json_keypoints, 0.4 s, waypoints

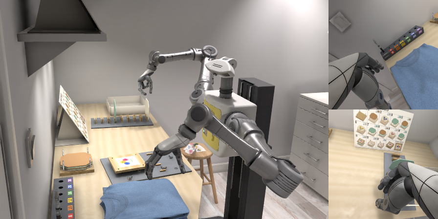R 336 -529 256, -19 34 -92, 85 -41 -33, 22, tips 15 32 134, 26 70 135, 7 70 135, -11 44 72. L 489 463 230, 0 0 -100, -100 0 0, 104, tips 9 10 133, 25 -112 135, 7 -113 135, -11 -113 131. Base. Camera 776 1434 772, -26 -92 -30, -96 26 2
{"right": {"points": [358.9, -569.0, 366.1, 317.8, -520.1, 262.4, 353.4, -537.3, 248.6], "thumb": [15.4, 31.6, 134.3], "index": [25.9, 69.5, 135.1], "middle": [6.9, 69.9, 135.4], "ring": [-11.1, 43.5, 71.5]}, "left": {"points": [489.5, 463.8, 349.6, 427.4, 463.5, 229.7, 551.1, 463.5, 229.5], "thumb": [8.8, 9.9, 133.1], "index": [24.9, -112.5, 134.8], "middle": [6.5, -112.6, 135.3], "ring": [-11.4, -113.2, 131.3]}, "base": [0.0, 0.0, 0.000]}

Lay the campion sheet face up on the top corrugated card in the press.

{"right": {"points": [322.5, -634.9, 367.9, 286.5, -609.4, 254.4, 326.1, -621.1, 247.0], "thumb": [15.7, 31.6, 134.3], "index": [25.9, 69.6, 135.1], "middle": [6.9, 69.8, 135.4], "ring": [-11.1, 43.5, 70.8]}, "left": {"points": [489.6, 463.7, 349.7, 427.5, 463.5, 229.9, 551.2, 463.6, 229.6]}, "base": [0.0, 0.0, 0.001]}
